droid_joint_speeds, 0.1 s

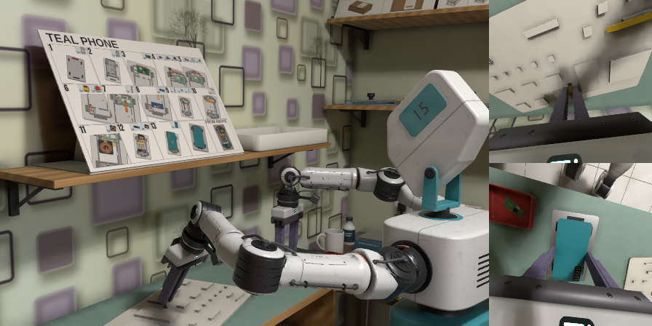R joints 112 -9 -107 44 -61 92 -148, 540 48 49, 1 1 -100, -31 95 0, 78. L joints 132 75 -124 99 -98 74 -138, 531 485 36, 46 16 -88, -31 95 1, 12. Torso joints 200. Base. Camera -555 1161 541, 75 -65 -13, -65 -76 1

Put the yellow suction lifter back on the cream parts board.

[-0.10, 0.04, -0.05, 0.18, -0.09, -0.17, 0.10, 0.46, 0.00, 0.00, 0.00, 0.00, 0.00, 0.00, 0.00, 1.00, 0.001, 0.000, 0.000, 0.00]
